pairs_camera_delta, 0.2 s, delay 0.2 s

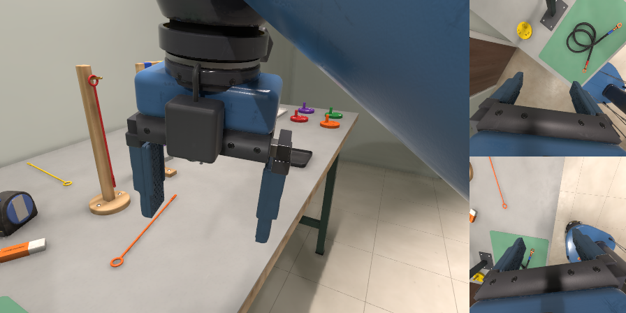R -25 48 256, -8 86 50, 97 18 -14, 94. L -408 71 -72, -15 83 54, 99 16 3, 94. Base. Camera 327, 0 -92 -39

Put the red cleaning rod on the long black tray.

R: position x=+0 y=+0 z=+1 rotation rx=-0.1 ry=+0.0 rz=+0.0 | L: position x=+0 y=+0 z=+1 rotation rx=+0.0 ry=+0.0 rz=+0.0 | base forward=-19 left=-69 turn_left=+2.5
